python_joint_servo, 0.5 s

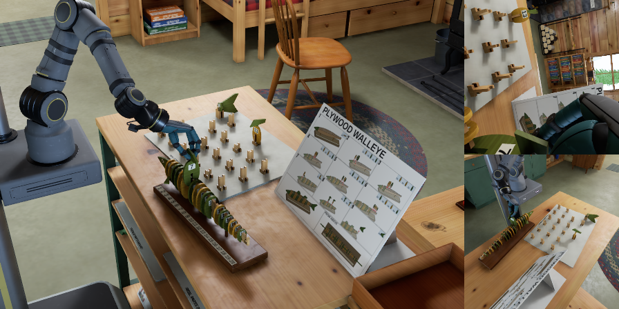R joints -28 28 -89 129 100 48 -147, 376 -300 183, 17 -50 -85, 97 21 7, 2, tips 14 31 104, 18 45 105, 4 46 105. Torso joints 582. Base. Camera -122 -1597 1059, 36 76 -53, 90 -43 0
arm.servo_j([-0.493, 0.495, -1.552, 2.256, 1.751, 0.845, -2.570])
arm.gripper.move(0.002)
arm.move_thumb(0.014, 0.031, 0.104)
arm.move_index(0.018, 0.045, 0.105)
arm.move_middle(0.004, 0.046, 0.105)
torso.move(0.582)
base.move(0.000, 0.000, 0.000)

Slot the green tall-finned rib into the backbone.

arm.servo_j([-0.464, 0.500, -1.519, 2.262, 1.778, 0.846, -2.598])
arm.gripper.move(0.000)
arm.move_thumb(0.013, 0.042, 0.100)
arm.move_index(0.017, 0.037, 0.102)
arm.move_middle(0.004, 0.042, 0.104)
